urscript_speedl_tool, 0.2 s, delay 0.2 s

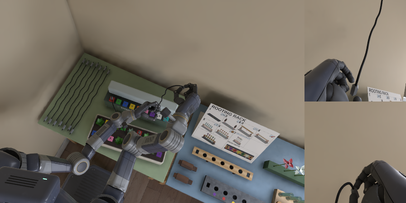R 192 823 382, -15 45 88, 87 -37 33, 2, tips 18 33 107, 19 56 109, 6 45 63, -10 43 56, -22 42 51. L 141 1191 388, 96 16 -21, -26 62 -74, 17, tips 17 -24 106, 17 -70 107, 6 -43 74, -10 -40 66, -22 -39 60. Base. Camera 1477, 8 93 36, 100 -8 0

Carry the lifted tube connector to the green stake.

speedl(in_tool([0.000, 0.000, 0.000, 0.00, 0.00, 0.00]), a=5) # right
rq_move(255) # right
set_thumb([0.000, 0.000, 0.000]) # right
set_index([0.000, 0.000, 0.000]) # right
set_middle([0.000, 0.000, 0.000]) # right
set_ring([0.000, 0.000, 0.000]) # right
set_little([0.000, 0.000, 0.000]) # right
speedl(in_tool([-0.002, -0.002, -0.002, 0.03, -0.05, 0.03]), a=5) # left
rq_move(227) # left
set_thumb([0.005, -0.026, 0.000]) # left
set_index([0.000, 0.026, 0.000]) # left
set_middle([0.000, 0.000, 0.000]) # left
set_ring([0.000, 0.000, 0.000]) # left
set_little([0.000, 0.000, 0.000]) # left
set_base([0.000, 0.000, 0.00])
